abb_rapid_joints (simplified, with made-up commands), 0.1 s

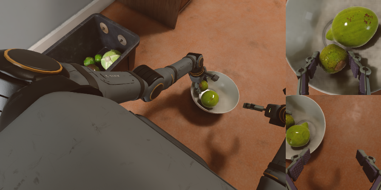R joints 14 13 87 27 -78 -22, 577 -245 176, 38 22 -90, 37 -93 -8, 104. L joints 39 -11 29 19 -54 -92, 608 2 68, 21 -43 -88, -98 -7 -20, 66. Torso joints 102. Camera 100 35 812, 32 25 -91, 60 -80 0
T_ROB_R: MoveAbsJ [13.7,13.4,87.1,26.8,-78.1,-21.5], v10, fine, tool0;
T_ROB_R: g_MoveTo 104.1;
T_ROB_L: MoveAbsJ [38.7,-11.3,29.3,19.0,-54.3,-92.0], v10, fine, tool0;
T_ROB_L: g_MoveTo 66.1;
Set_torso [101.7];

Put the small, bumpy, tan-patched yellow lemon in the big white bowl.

T_ROB_L: MoveAbsJ [39.1,-11.3,28.3,18.9,-53.5,-92.4], v40, fine, tool0;
T_ROB_L: g_MoveTo 63.8;
